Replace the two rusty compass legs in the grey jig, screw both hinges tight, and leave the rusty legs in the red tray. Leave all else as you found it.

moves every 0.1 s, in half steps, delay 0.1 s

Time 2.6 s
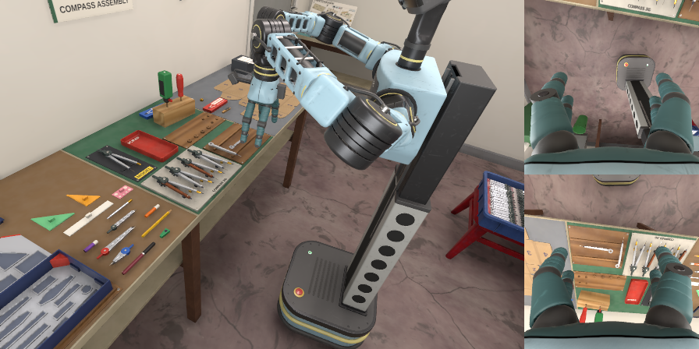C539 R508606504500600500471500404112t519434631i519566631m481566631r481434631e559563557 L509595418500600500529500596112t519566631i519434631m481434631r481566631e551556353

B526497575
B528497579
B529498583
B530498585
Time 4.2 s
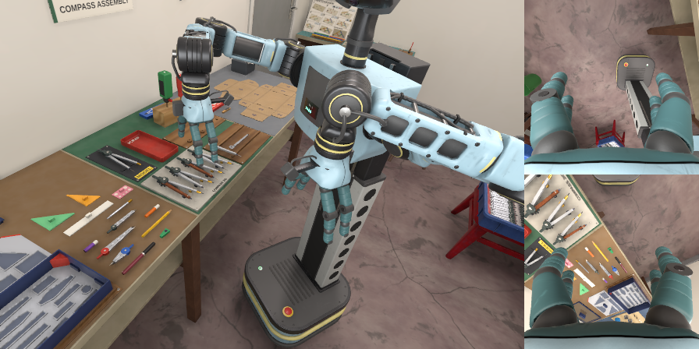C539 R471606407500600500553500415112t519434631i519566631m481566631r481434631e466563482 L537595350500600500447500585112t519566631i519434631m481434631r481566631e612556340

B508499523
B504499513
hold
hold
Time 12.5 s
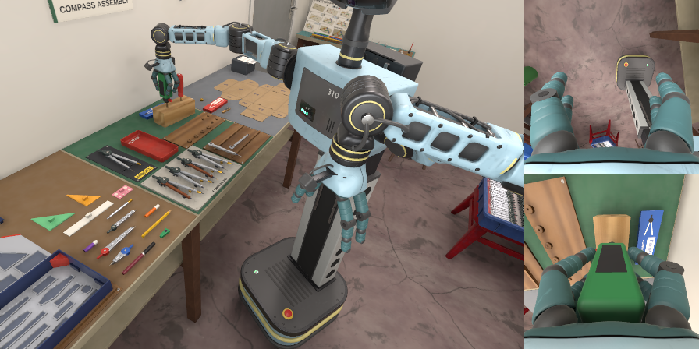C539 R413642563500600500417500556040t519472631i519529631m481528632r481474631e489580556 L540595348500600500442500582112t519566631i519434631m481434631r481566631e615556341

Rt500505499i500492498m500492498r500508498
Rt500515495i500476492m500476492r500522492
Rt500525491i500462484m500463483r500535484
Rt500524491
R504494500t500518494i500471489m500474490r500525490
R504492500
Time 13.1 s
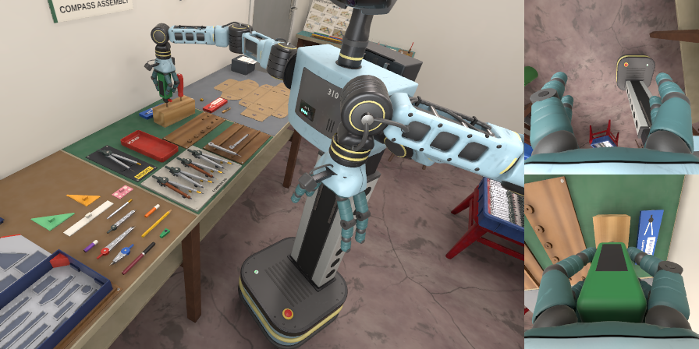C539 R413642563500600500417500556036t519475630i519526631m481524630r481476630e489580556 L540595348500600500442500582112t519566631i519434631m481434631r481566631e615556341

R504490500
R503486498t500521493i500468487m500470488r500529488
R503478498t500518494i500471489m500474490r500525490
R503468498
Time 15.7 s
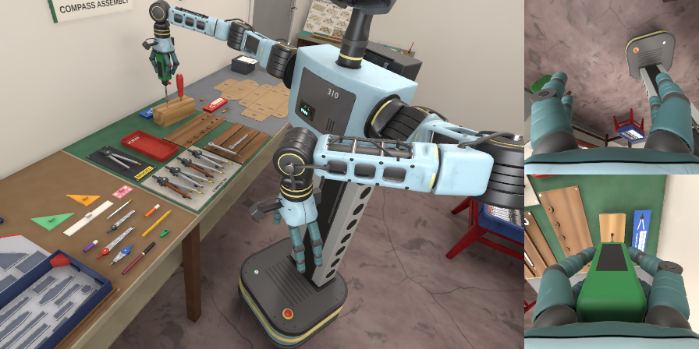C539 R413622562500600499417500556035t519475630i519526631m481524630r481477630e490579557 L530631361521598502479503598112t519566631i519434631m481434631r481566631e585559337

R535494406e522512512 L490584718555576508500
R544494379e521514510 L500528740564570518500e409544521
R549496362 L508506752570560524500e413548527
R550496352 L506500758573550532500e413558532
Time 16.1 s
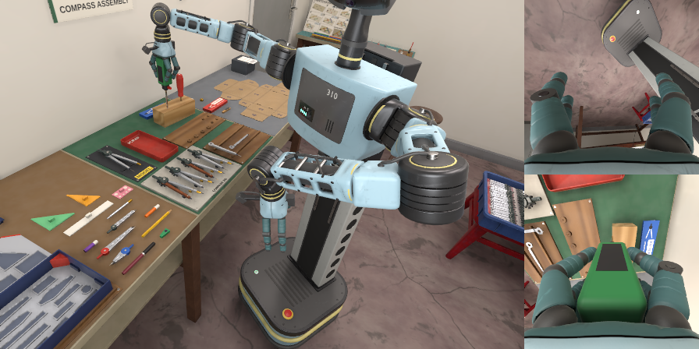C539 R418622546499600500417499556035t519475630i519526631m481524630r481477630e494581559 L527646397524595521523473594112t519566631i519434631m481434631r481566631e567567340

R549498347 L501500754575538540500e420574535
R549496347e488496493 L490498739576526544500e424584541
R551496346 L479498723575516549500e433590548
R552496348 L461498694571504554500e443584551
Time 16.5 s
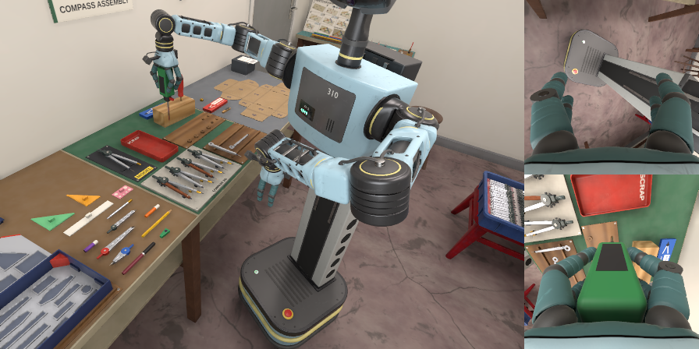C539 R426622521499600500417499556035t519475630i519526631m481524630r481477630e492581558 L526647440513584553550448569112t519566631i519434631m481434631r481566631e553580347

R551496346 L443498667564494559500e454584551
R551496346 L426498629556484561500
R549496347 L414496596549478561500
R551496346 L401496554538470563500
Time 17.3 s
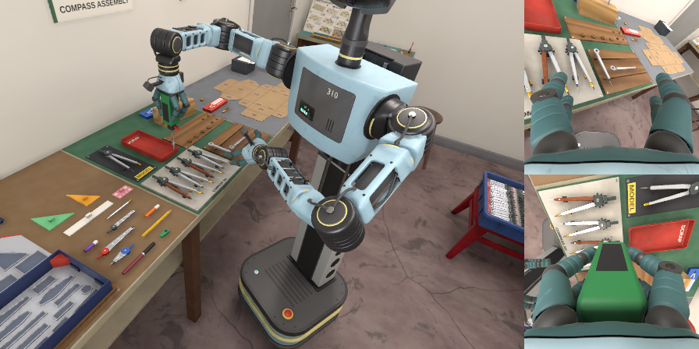C539 R442622471500600500417500556035t519475630i519526631m481524630r481477630e470574539 L496646471455537581573463557112t519566631i519434631m481434631r481566631e559619360

R545500366 L395488403489452557500
R537504391 L414480403484458549500
R529510419 L433478410484464541500
R518512450 L454480432486474530500e534526516
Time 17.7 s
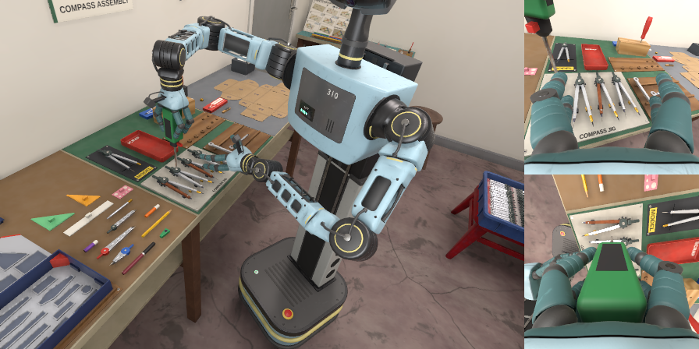C539 R448623449499600500417499556035t519475630i519526631m481524630r481477630e462571523 L478643456428523565565488575112t519566631i519434631m481434631r481566631e571631365

R510510475 L468486454490482521500
R505504490 L477490479
Rt499525490i501461480m501464482r501535483 L479494497
L479496509
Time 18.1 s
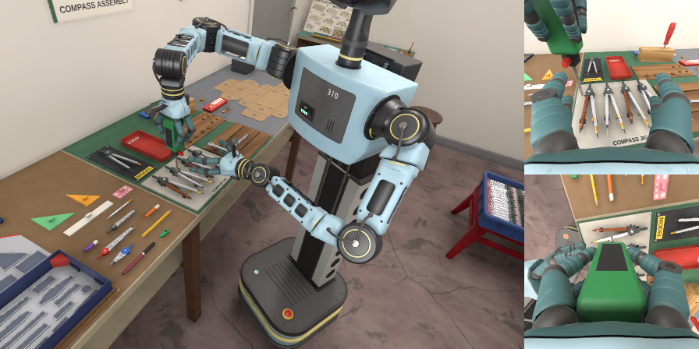C539 R449625445499600500417500556035t519475630i519526631m481524630r481477630e461571521 L472641449420518557558500582112t519566631i519434631m481434631r481566631e572633366

L480498513
Ri501461480m501464482r501535483 L481500515500498500500
Ri501461480m501464482r501535483 L483500514
Ri501461480m501464482r501535483 L486498511
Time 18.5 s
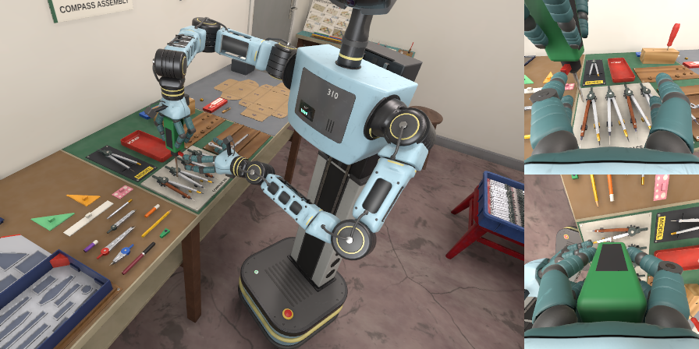C539 R449625445499600499417500556035t519475630i519526631m481524630r481477630e461571521 L468641451419517556557500582112t519566631i519434631m481434631r481566631e569633369

Ri501461480m501464482r501534483 L489498509
Ri501461480m501464482r501534483 L495498503
Ri501461480m501464482r501534483 L505498497
Ri501461480m501464482r501534483 L520498487
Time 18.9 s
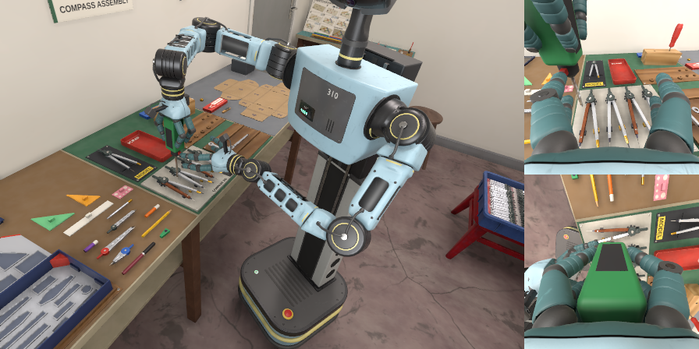C539 R449625445499600499417500556035t519475630i519526631m481524630r481477630e461571521 L466641452419517556557500582112t519566631i519434631m481434631r481566631e568633371

Ri501461480m501464482r501534483 L532498479
Ri501461480m501464482r501534483 L542498473
Ri501461480m501464482r501534483 L544498472
Ri501461480m501464482r501534483 L537500476
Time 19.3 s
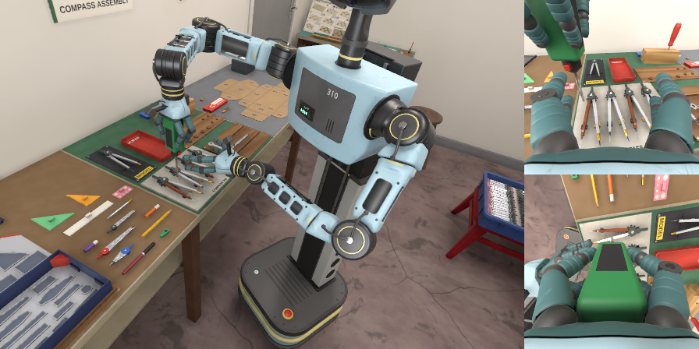C539 R450625445499600499417500556035t519475630i519526631m481524630r481477630e461571521 L470641449419518556557500582112t519566631i519434631m481434631r481566631e573633367

Ri501461480m501464482r501534483 L528500484
Ri501461480m501464482r501534483
Ri501461480m501464482r501534483 L508498497
Ri501461480m501464482r501534483
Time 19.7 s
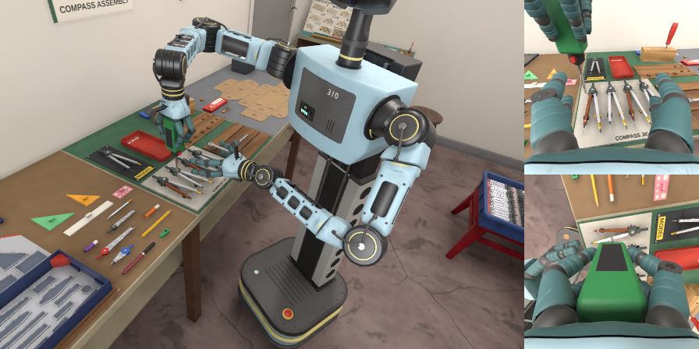C539 R450625445499600499417500556035t519475630i519526631m481524630r481477630e461571521 L475641447419517556557500582112t519566631i519434631m481434631r481566631e577633365

Ri501461480m501464482r501534483
Ri501461480m501464482r501534483
Ri501461480m501464482r501534483
Ri501461480m501464482r501534483
Ri501461480m501464482r501534483
Ri501461480m501464482r501534483 L506498498
Ri501461480m501464482r501534483
Ri501461480m501464482r501534483
Ri501461480m501464482r501534483
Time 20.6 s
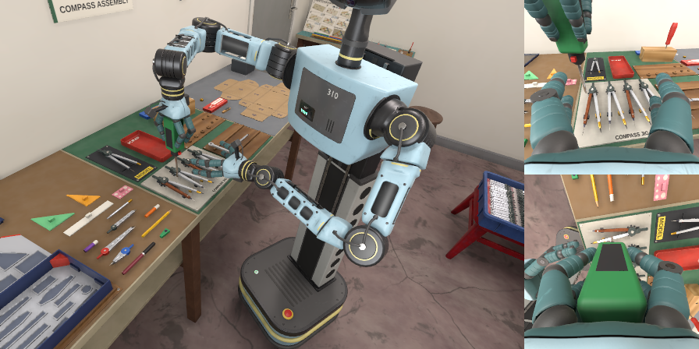C539 R449625445499600499417500556035t519475630i519526631m481524630r481477630e461571521 L475641446419517556557500582112t519566631i519434631m481434631r481566631e577633365

Ri501461480m501464482r501534483
Ri501461480m501464482r501534483
Ri501461480m501464482r501534483
Ri501461480m501464482r501534483
Ri501461480m501464482r501534483
Ri501461480m501464482r501534483
Ri501461480m501464482r501534483
Ri501461480m501464482r501534483
Ri501461480m501464482r501534483
R501496502500494500500i501461480m501464482r501534483
R494496506500484500500i501461480m501464482r501534483
R483498514500462500500i501461480m501464482r501534483
R469498525500434500500i501461480m501464482r501534483
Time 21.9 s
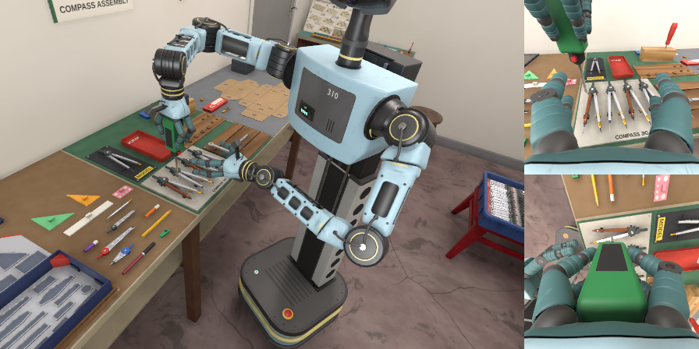C539 R449625445499600499415500552035t519475630i519526631m481524630r481477630e462571521 L475641446419517556557500582112t519566631i519434631m481434631r481566631e577633365

R456502535500412500500i501461480m501464482r501534483
R448508541500396500500i501461480m501464482r501534483
R449520540501402502500i501461480m501464482r501534483e506508517
R460532530501420502500i501461480m501464482r501534483e504506509
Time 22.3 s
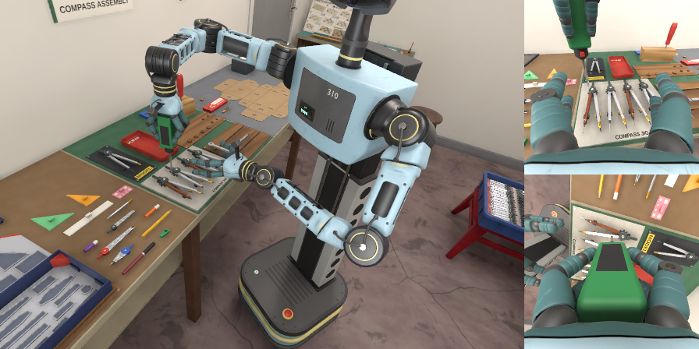C539 R441626451500600499400500505035t519475630i519526631m481524630r481477630e463573525 L475641446419517556557500582112t519566631i519434631m481434631r481566631e577633365

R474534519501446502500i501461480m501464482r501534483
R489528509500470500500i501461480m501464482r501534483
R498516504i501461480m501464482r502534483
Ri501461480m501464482r502534483
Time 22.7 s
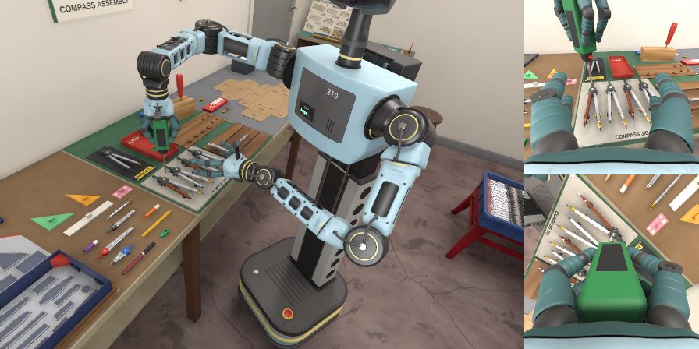C539 R436632454500600499404500474035t519475630i519526631m481524630r481477630e463574526 L475641446419518556557500582112t519566631i519434631m481434631r481566631e577633365

Ri501461480m501464482r502534483
Ri501461480m501464482r502534483
Ri501461480m502464482r502534483
Ri501461480m502464482r502534483
R502496499i501461480m502464482r502534483
R499500498i501461480m502464482r502534483
R497504499i501461480m502464482r502534483
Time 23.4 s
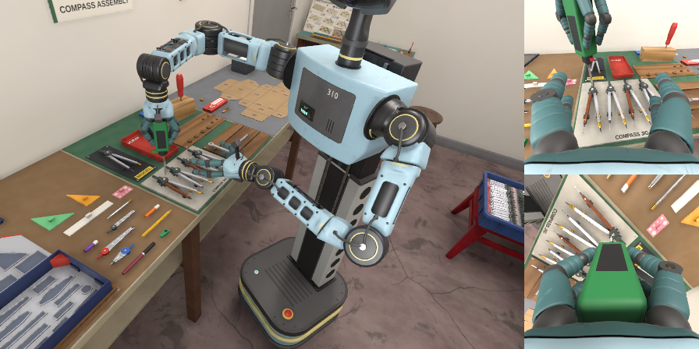C539 R436633454500600499404500473035t519475630i519526631m481524630r481477630e463574526 L475641446419517556557500582112t519566631i519434631m481434631r481566631e577633365

R497508499i501461480m502464482r502534483
R499510498i501461480m502464482r502534483
R502510499i502461480m502464482r502534483
R502508499i502461480m502464482r502534483
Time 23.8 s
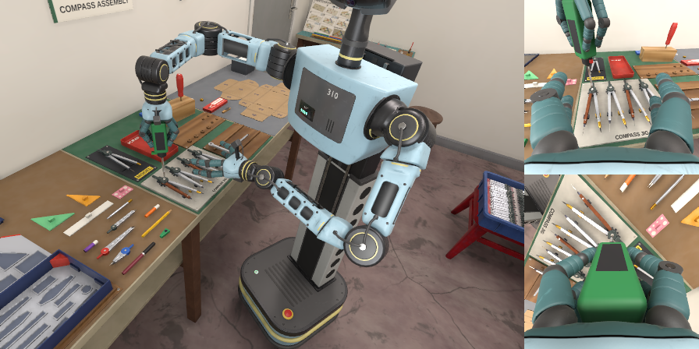C539 R435635454500600499404500473035t519475630i519526631m481524630r481477630e463575526 L475641446419517556557500582112t519566631i519434631m481434631r481566631e577633365

R503506501i502461480m502464482r502534483
Ri502461480m502464482r502534483
R504500500i502461480m502464482r502534483
Ri502461480m502464482r502534484
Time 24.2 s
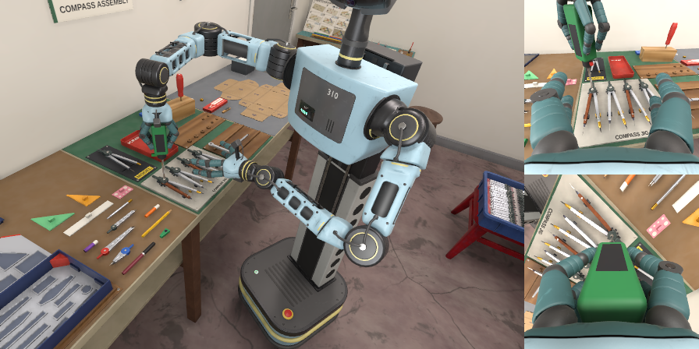C539 R435636454500600499404500473035t519475630i519526631m481524630r481477630e463575526 L475641446419517556557500582112t519566631i519434631m481434631r481566631e577633365

Ri502461480m502464482r502534484
Ri502461480m502464482r502534483
Ri502461480m502464482r502534483
Ri502461480m502464482r502534483
R503498501i502461480m502464482r502534484
R503504501i502461480m502464482r502534484
R503510501i502461480m502464482r502534483
R503514498i502461480m502464482r502534483
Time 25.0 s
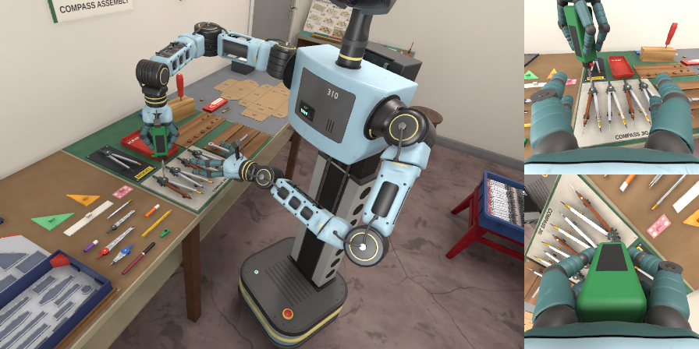C539 R435637454500600499404500473035t519475630i519526631m481524630r481477630e463575526 L475640446419517556557500582112t519566631i519434631m481434631r481566631e577633365

R503516498i502461480m502464482r502534483
R502516499i502461480m502464482r502534483
R501514502t499524491i502461480m502464482r502534483
Ri502461480m502464482r502534483
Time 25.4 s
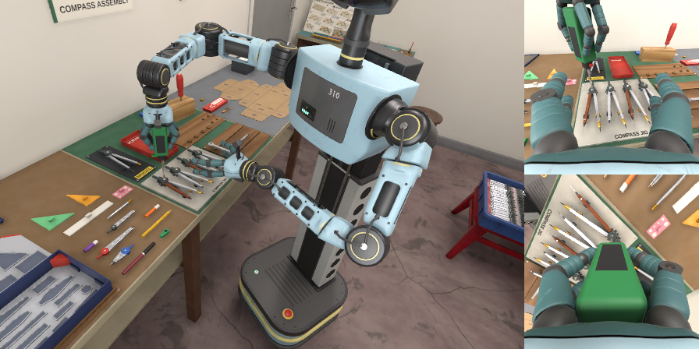C539 R435637454500600499404499473035t519475630i519526630m481524630r481477630e463576525 L475640446419517556557500582112t519566631i519434631m481434631r481566631e577633365

Rt500525490i500462482r500535482
hold
hold
R501516502
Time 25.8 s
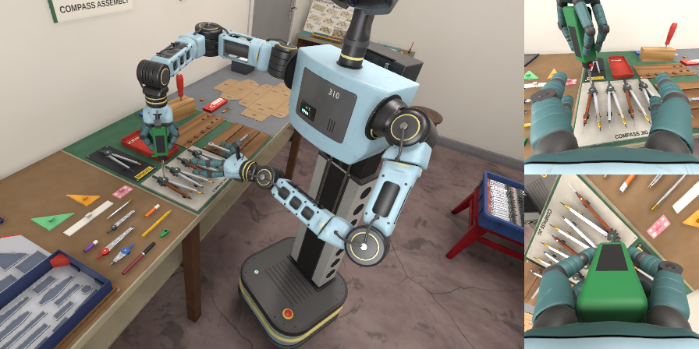C539 R435637454500600499404499473035t519475630i519526631m481524630r481477630e463576525 L475640446419517556557500582112t519566631i519434631m481434631r481566631e577633365

hold
R501514502
hold
hold
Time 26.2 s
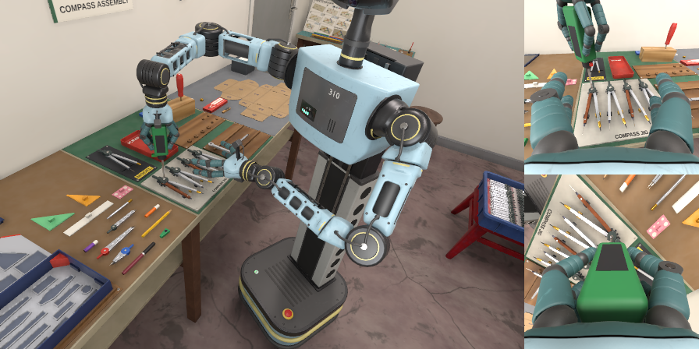C539 R435637454500600499404500473035t519475630i519526631m481524630r481477630e463576525 L475640446419517556557500582112t519566631i519434631m481434631r481566631e577633365

hold
hold
hold
hold
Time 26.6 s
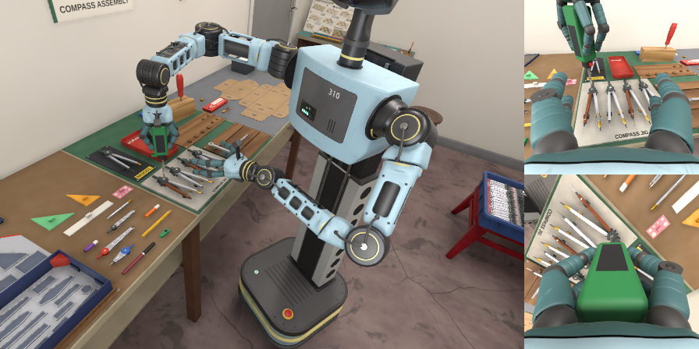C539 R435636454500600499404500473035t519475630i519526631m481524630r481477630e463576525 L475640446419517556557500582112t519566631i519434631m481434631r481566631e577633365

R501514502
hold
hold
hold
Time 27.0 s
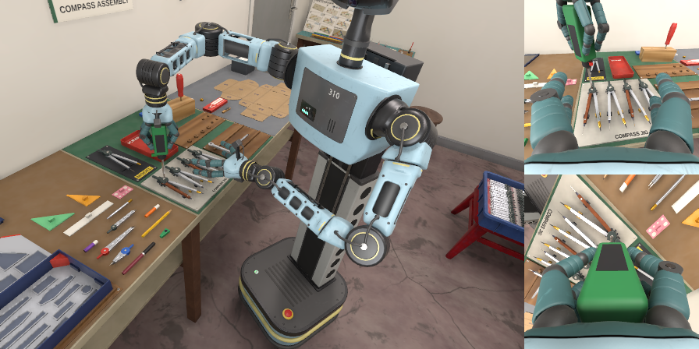C539 R435636454500600499404500473035t519475630i519526631m481524630r481477630e463576525 L475640446419517556557500582112t519566631i519434631m481434631r481566631e577633365

hold
hold
hold
R504514502
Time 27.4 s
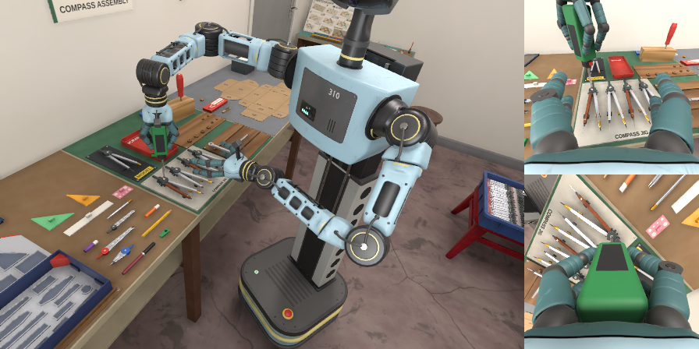C539 R435636454500600499404500473035t519475630i519526631m481524630r481477630e463576525 L475640446419517556557500582112t519566631i519434631m481434631r481566631e577633365

hold
hold
R501514502
hold
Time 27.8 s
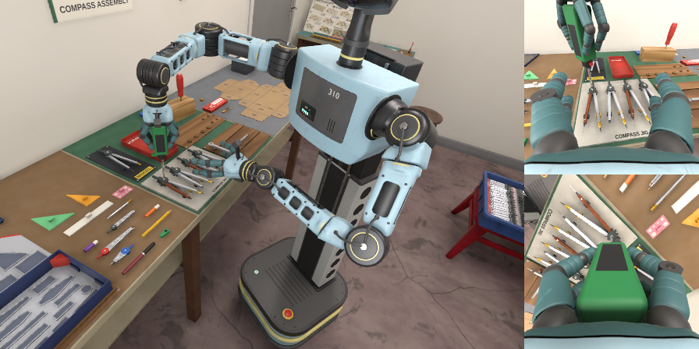C539 R435636454500600499404499473035t519475630i519526631m481524630r481477630e463576525 L475640446419517556557500582112t519566631i519434631m481434631r481566631e577633365

hold
hold
hold
hold
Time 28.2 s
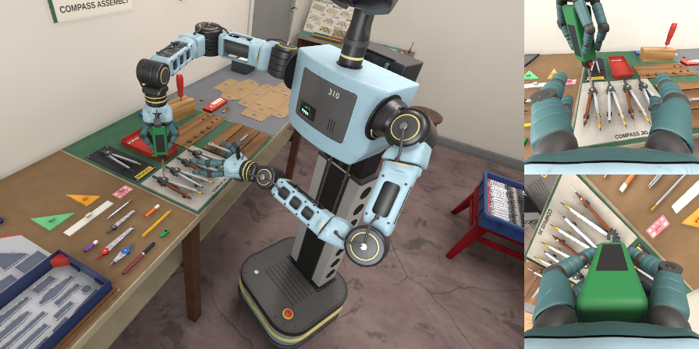C539 R435636454500600499404500473035t519475630i519526631m481524630r481477630e463576525 L475640446419517556557500582112t519566631i519434631m481434631r481566631e577633365

R501512502
R501510502
R503506501
R503504501
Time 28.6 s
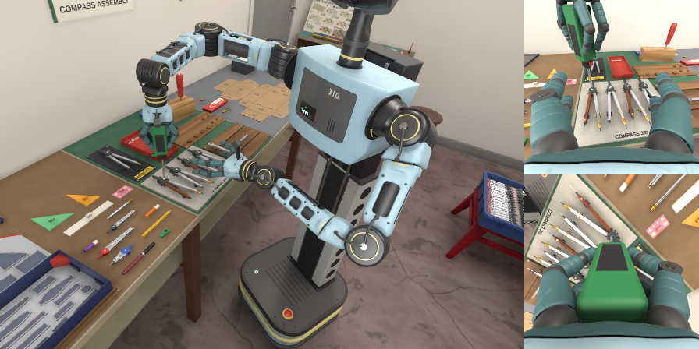C539 R435636454500600499404500473035t519475630i519526631m481524630r481477630e463576525 L475640446419517556557500582112t519566631i519434631m481434631r481566631e577633365

R503502501
hold
R504500502
R504498502
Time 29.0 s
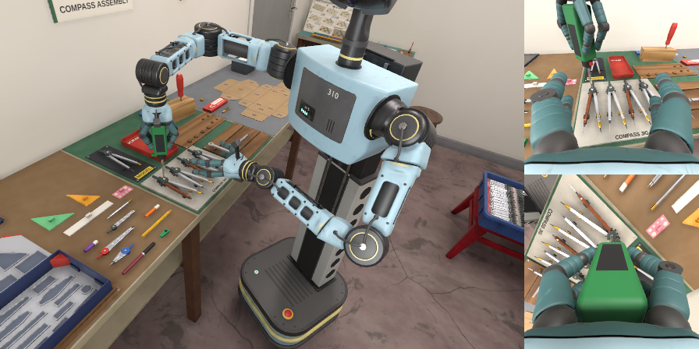C539 R435636454500600499404500473035t519475630i519526631m481524630r481477630e463575525 L475640446419517556557500582112t519566631i519434631m481434631r481566631e577633365

R503494501
R503488501
R504480500
R504472500
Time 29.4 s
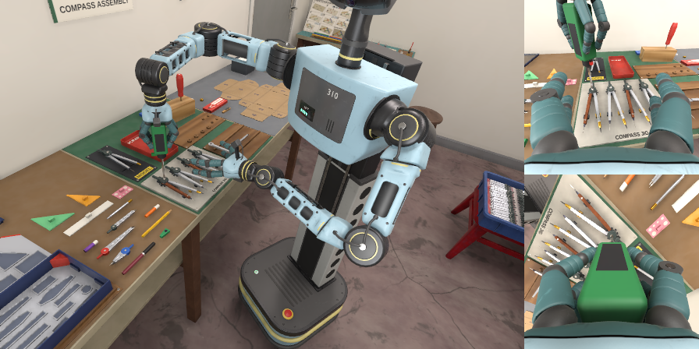C539 R435635454500600499404500473035t519475630i519526631m481524630r481477630e463575526 L475641446419518556557500582112t519566631i519434631m481434631r481566631e577633365

R506468501498498501500
R507472507498486501500
R512478519500470500500
R520486539501440502500
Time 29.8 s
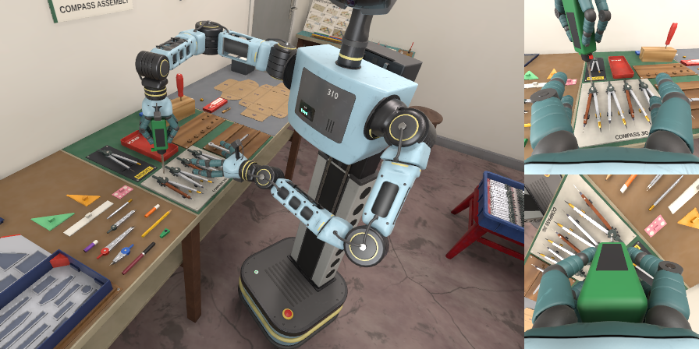C539 R436631455500600499406500467035t519475630i519526631m481524630r481477630e464574527 L475640446419517556557500582112t519566631i519434631m481434631r481566631e577633365

R529490560501414502500
R539494582500388500500
R546496597502376499500
R547500598502370499500
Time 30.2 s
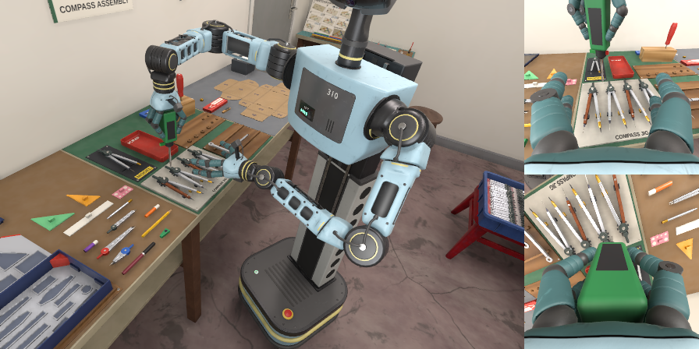C539 R441630467500600499438499421035t519475630i519526631m481524630r481477630e470576539 L475640446419517556557500582112t519566631i519434631m481434631r481566631e577633365

R544502591502376499500
R538510573502394499500
R529514553502418499500
R518516531502448499500
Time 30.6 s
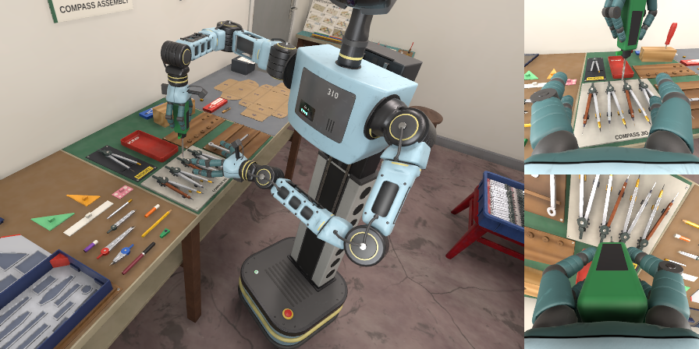C539 R447631481500600499498499400035t519475630i519526631m481524630r481477630e480578550 L475640446419517556557500582112t519566631i519434631m481434631r481566631e577633365

R510512515
R506506506500490500500
R504502502500498500500
hold
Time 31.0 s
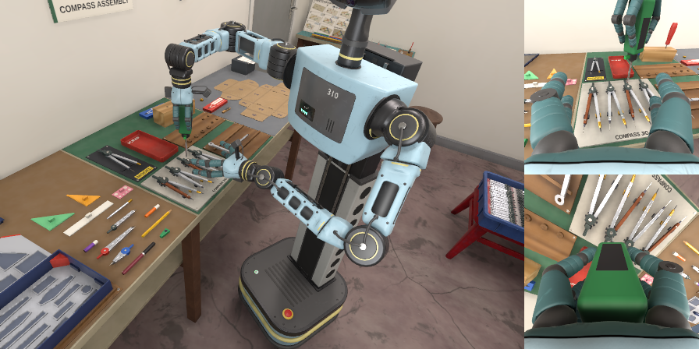C539 R448633483501600499510499401035t519475630i519526631m481524630r481477630e482578551 L475641446419517556557500582112t519566631i519434631m481434631r481566631e577633365

hold
hold
R506500498
R510502501
R510506501
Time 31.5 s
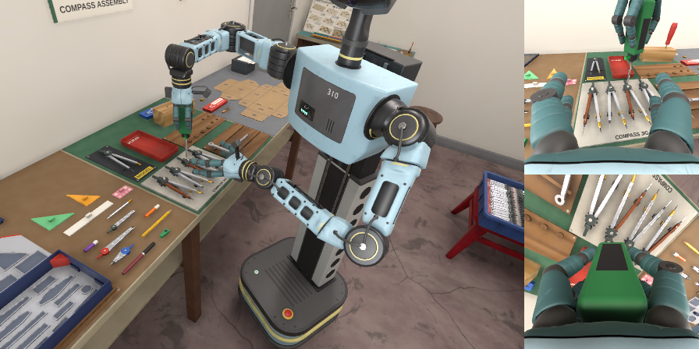C539 R448634483501600500510500400035t519475630i519526631m481524630r481477630e482578551 L475641446419517556557500582112t519566631i519434631m481434631r481566631e577633365

R510508501
R507508500
R506506501
hold
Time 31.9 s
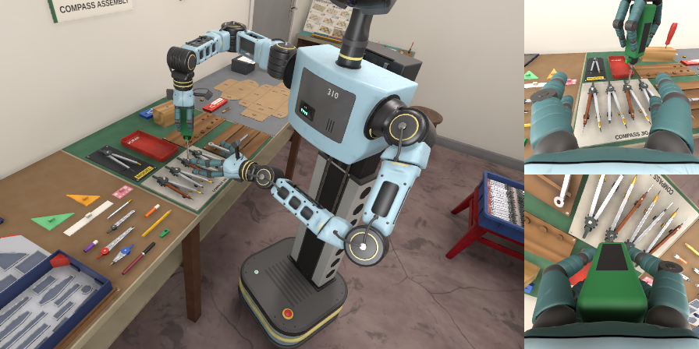C539 R449636483501600500510500400035t519475630i519526631m481524630r481477630e483578552 L475641446419517556557500582112t519566631i519434631m481434631r481566631e577633365

R503500501
hold
hold
R503498498
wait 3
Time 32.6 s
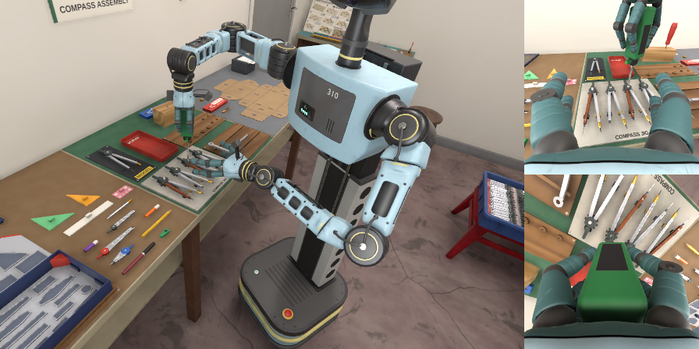C539 R449636483501600500510499400035t519475630i519526631m481524630r481477630e483579552 L475641446419517556557500582112t519566631i519434631m481434631r481566631e577633365

R503500501
R503504501
R503510501
R504514500
R503516501
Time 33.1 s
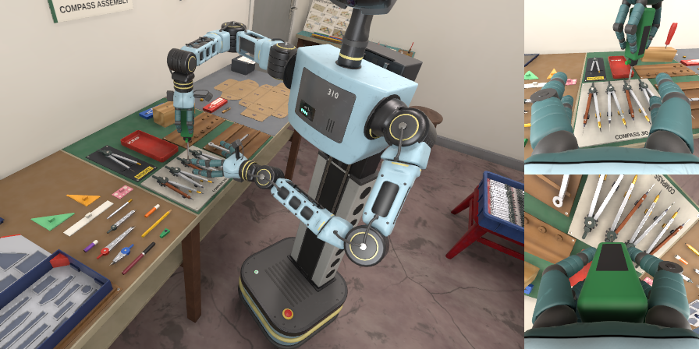C539 R449637483501600499510499400035t519475630i519526631m481524630r481477630e483579552 L475640446419517556557500582112t519566631i519434631m481434631r481566631e577633365

R503514501
R500512500
hold
hold
